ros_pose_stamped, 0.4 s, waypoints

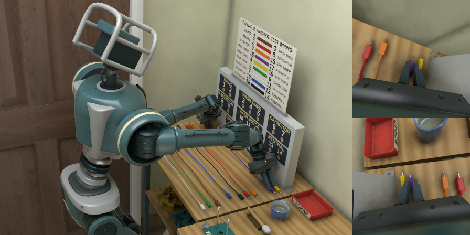R 595 -254 21, 15 -49 -86, -99 -5 -14, 11. L 638 277 19, 27 49 -83, 96 -8 26, 11. Base. Camera -505 -1315 1149, 45 74 -49, 87 -49 5
right_pose: {position: {x: 0.5947, y: -0.2536, z: 0.0212}, orientation: {x: 0.687, y: -0.677, z: 0.233, w: 0.125}}
right_gripper: {position: 0.0111}
left_pose: {position: {x: 0.6384, y: 0.2772, z: 0.0188}, orientation: {x: -0.680, y: -0.674, z: -0.278, w: 0.081}}
left_gripper: {position: 0.0107}
base: {forward: 0.0000, left: 0.0000, turn_left: 0.000}

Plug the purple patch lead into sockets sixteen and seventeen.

right_pose: {position: {x: 0.5848, y: -0.2525, z: 0.0340}, orientation: {x: 0.693, y: -0.670, z: 0.232, w: 0.125}}
right_gripper: {position: 0.0000}
left_pose: {position: {x: 0.6304, y: 0.2761, z: 0.0342}, orientation: {x: -0.683, y: -0.669, z: -0.282, w: 0.076}}
left_gripper: {position: 0.0000}
